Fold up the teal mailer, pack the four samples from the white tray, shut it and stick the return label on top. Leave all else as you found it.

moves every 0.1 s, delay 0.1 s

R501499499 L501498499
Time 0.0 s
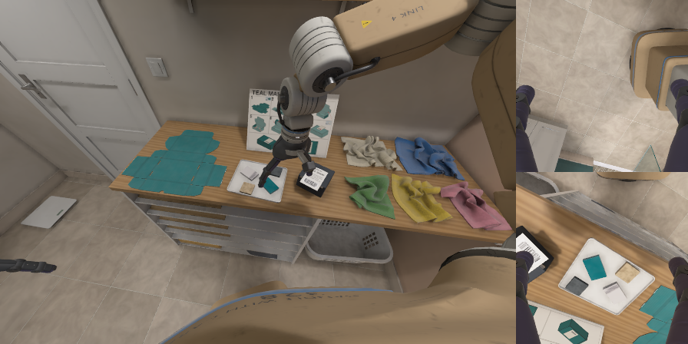C549 R522591324500600500404500473126t500426646i500574647e571498312 L365605266500600500596500527126t500575646i500426647e413515278

B501502499
B503508495
B507516490
B510524484
B514532479
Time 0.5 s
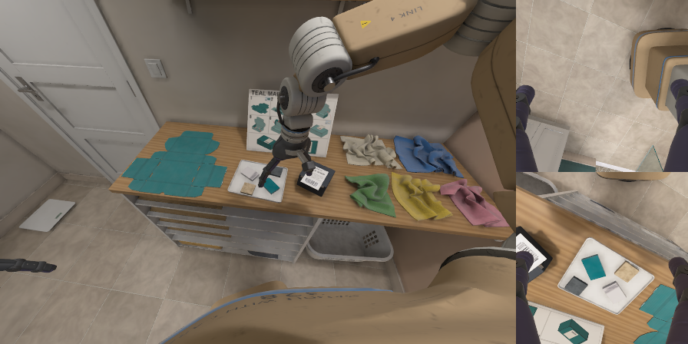C549 R522591325500600500404500473126t500426646i500574647e570498312 L364604267500600500596500527126t500575646i500426647e412515278

B517540474
B520545471
B523551467
B525556463
B526560461
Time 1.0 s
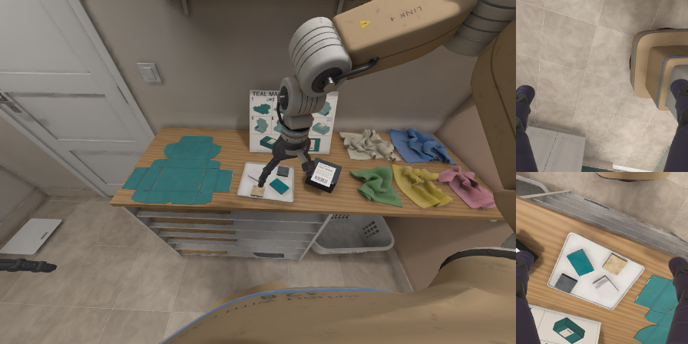C549 R522591325500600500404500473126t500426646i500574647e570498312 L365605267500600500596500527126t500575646i500426647e412515278

B529564459
B530567457
B530566457
B530566457
B531567456
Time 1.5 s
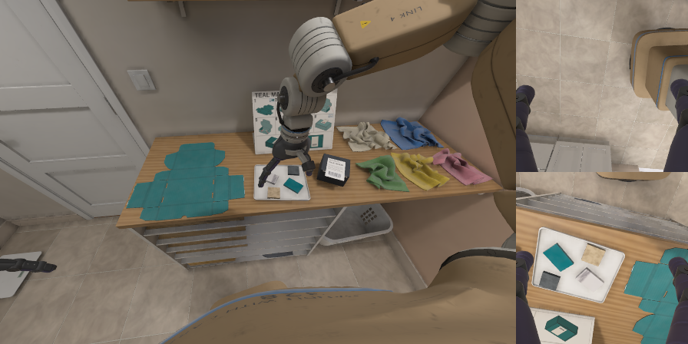C549 R522591325500600500404500473126t500426646i500574647e571498312 L365605267500600500596500527126t500575646i500426647e413515278

B529565458
B528562459
B526558462
B523552467
B520547470
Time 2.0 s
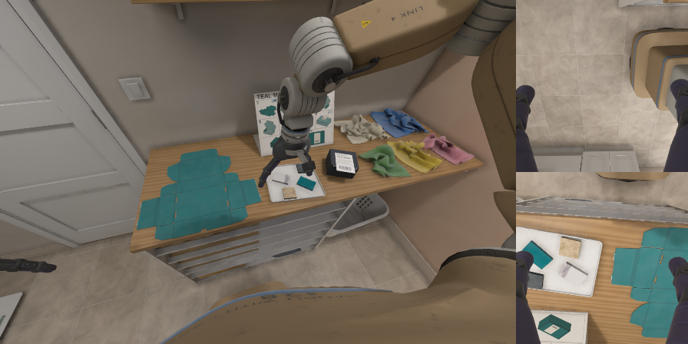C549 R523591324500600500404500473126t500426646i500574647e572498312 L365605266501600500596500527126t500575646i500426647e414515278

B517540474
B514533479
B511525484
B507516489
B503508495
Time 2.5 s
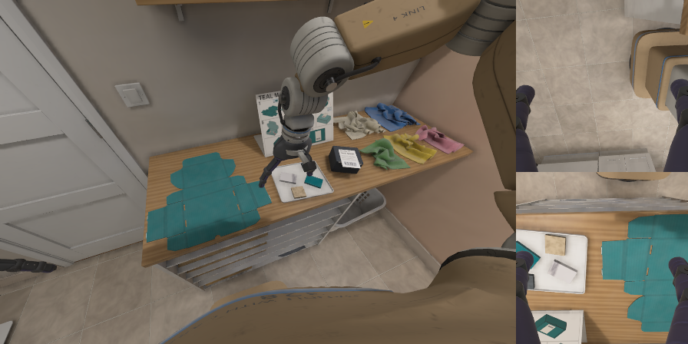C549 R523591324501600500404500473126t500426646i500574647e573498312 L366605266501600500596500527126t500575646i500426647e414515278

hold
hold
hold
hold
hold
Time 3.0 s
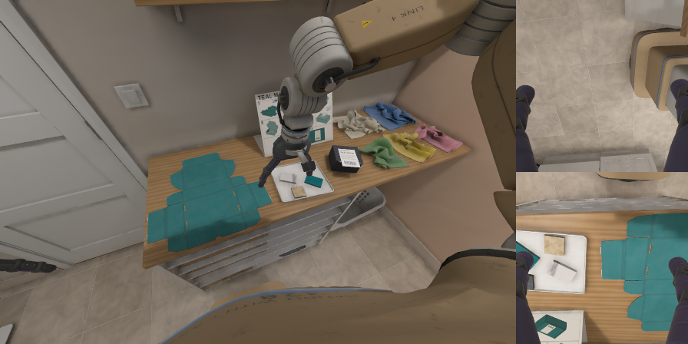C549 R522591324500600500404500473126t500426646i500574647e571498312 L365605266500600500596500527126t500575646i500426647e413515278

L501499499
hold
hold
hold
hold
R501500499 L501499499
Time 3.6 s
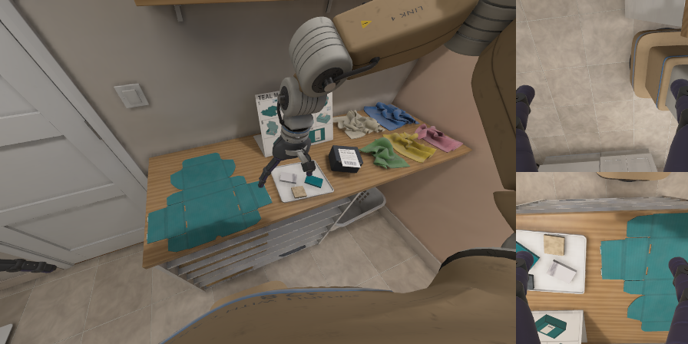C549 R522591324500600500404500473126t500426646i500574647e571498312 L365605266500600500596500527126t500575646i500426647e413515278

R501503499e501512504 L501503499e501510502
R501509499e502525507 L501509499e501522503
R501517499e503535508 L501516499e501531504
R501522499e502538508 L501521499e500534503
R501528499e501541509 L501527499e500537503
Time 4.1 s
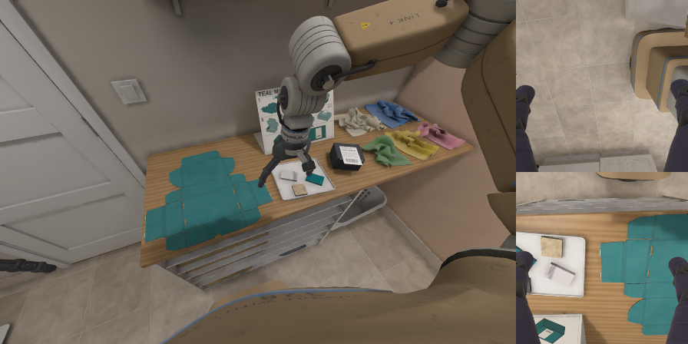C549 R522591324500600499404500473126t500426646i500574647e572504315 L365605266500600500596500527126t500575646i500426647e413519279

R501526499e500538507 L501526499e500535503
R501525498e500536506 L501525499e500533502
R501522498e500532504 L501522498e500530502
R501520499e499530504 L501520499e500527501
R501520499e499530504 L501520499e500525501
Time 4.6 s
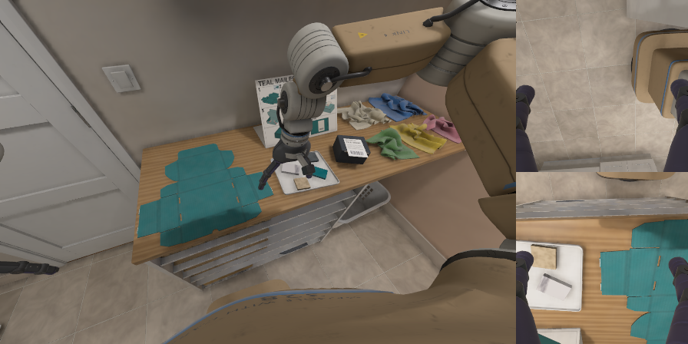C549 R522593324500600500404500473126t500426646i500574647e573510317 L365607266500600500596500527126t500575646i500426647e413524280

R501519499e499528503 L501519499e500522501
R501521499e499528503 L501520499e500522501
R501520499e499526502 L501519499e500522501
R501521499e499525502 L501520499e500522501
R501520498e499523502 L501519499e500522501
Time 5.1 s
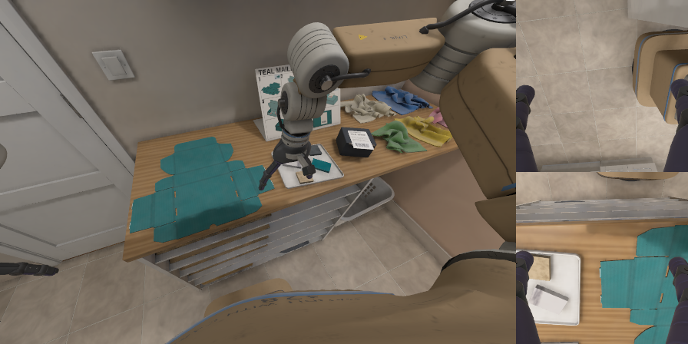C549 R522593323500600500404500473126t500426646i500574647e574512317 L365607265500600500596500527126t500575646i500426647e413524280

R501518498e499521501 L501517499e500520501
R501513499e499517500 L501512499e500517501
Re500511500 L501506499
hold
hold
